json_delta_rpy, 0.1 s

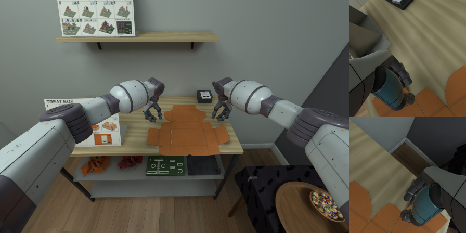R 848 -301 86, -7 40 -91, 13 -90 -41, 24, tips 21 36 154, 30 80 155, 6 80 154. L 846 113 86, -6 -40 -91, -12 -91 41, 23, tips 21 -36 153, 30 -80 155, 6 -80 154. Base. Camera 129 -1 706, 76 -1 -65, -1 -100 0

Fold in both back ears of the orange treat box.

{"right": {"position": {"x": 0.8, "y": 4.4, "z": -12.2}}, "left": {"position": {"x": 1.2, "y": -2.8, "z": -11.9}}}
